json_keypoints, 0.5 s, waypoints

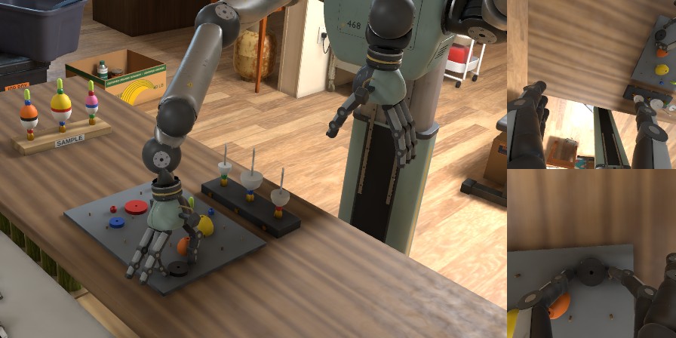R 695 -108 27, 5 25 -97, 98 -18 0, 51, tips 0 -35 145, 23 102 129, 0 33 147, -23 103 129. L 527 190 346, 0 0 -100, 0 -100 0, 126, tips 0 76 145, 23 -74 147, 0 -74 147, -23 -74 147. Base. Camera 1559 603 844, -75 -47 -46, -57 82 8
{"right": {"points": [689.5, -138.1, 143.4, 660.1, -101.7, 27.3, 729.9, -114.4, 27.3], "thumb": [0.0, -35.5, 145.2], "index": [23.0, 102.4, 129.1], "middle": [0.0, 33.2, 146.6], "ring": [-23.0, 102.7, 129.1]}, "left": {"points": [527.0, 190.2, 465.8, 526.8, 117.1, 345.8, 526.7, 263.2, 345.8], "thumb": [0.0, 75.7, 144.9], "index": [23.0, -74.1, 146.5], "middle": [0.0, -74.1, 146.5], "ring": [-23.0, -74.0, 146.5]}, "base": [0.0, 0.0, 0.000]}

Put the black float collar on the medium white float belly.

{"right": {"points": [688.8, -138.2, 141.3, 670.6, -103.6, 25.2, 718.8, -112.9, 25.3], "thumb": [0.0, -29.4, 145.2], "index": [23.0, 102.2, 129.3], "middle": [0.0, 25.5, 146.7], "ring": [-23.0, 102.8, 129.3]}, "left": {"points": [527.8, 189.6, 465.8, 527.5, 116.5, 345.8, 527.4, 262.6, 345.8]}, "base": [-0.1, 0.1, 0.000]}
